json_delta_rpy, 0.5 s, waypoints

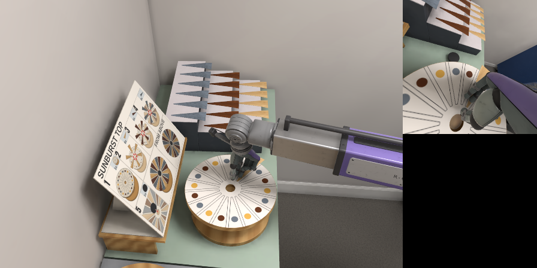R 662 -176 151, 21 36 -91, -45 -79 -42, 20, tips 15 29 122, 23 64 123, 7 64 122, -8 31 78, -18 32 71. Base. Camera 633 624 1109, 12 -71 -69, -99 -13 -4

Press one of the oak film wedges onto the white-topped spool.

{"arm": {"position": {"x": -13.5, "y": -19.3, "z": -4.8}, "rotation": {"roll": 0.4, "pitch": -0.1, "yaw": 0.1}, "grip": 0.24, "thumb": {"thumb_x": 0.0, "thumb_y": 0.3, "thumb_z": -0.4}, "index": {"index_x": 0.3, "index_y": 1.6, "index_z": 0.3}, "middle": {"middle_x": 0.1, "middle_y": 2.0, "middle_z": 0.8}, "ring": {"ring_x": -0.2, "ring_y": -0.8, "ring_z": -1.1}, "little": {"little_x": 0.3, "little_y": 0.1, "little_z": 0.5}}, "base": {"forward": 0.2, "left": 0.2, "turn_left": 0.0}}
